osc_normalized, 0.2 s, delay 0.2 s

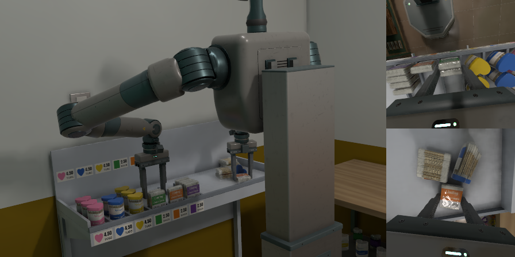R 502 -311 17, 1 1 -100, -33 -94 -1, 66. L 473 172 64, 1 0 -100, 0 100 0, 72. Base. Camera -991 999 630, 80 -56 -19, -58 -81 -5

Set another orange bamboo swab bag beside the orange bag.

[-0.001, -0.003, 0.022, 0.001, 0.003, 0.000, 0.02, 0.001, 0.005, 0.048, 0.000, 0.000, 0.000, -0.12, 0.000, 0.000, 0.000]
